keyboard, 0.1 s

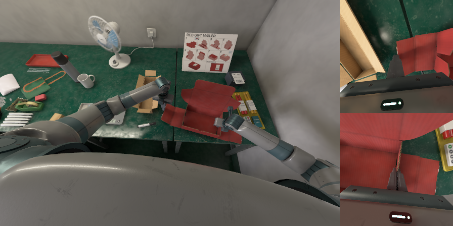R 348 807 329, 9 94 32, 96 0 -29, 2. L -45 780 455, -2 100 1, 96 2 -29, 0. Base. Camera 831, 0 88 47, 100 0 0

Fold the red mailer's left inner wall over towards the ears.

R> x2 L> d10 r5 s3
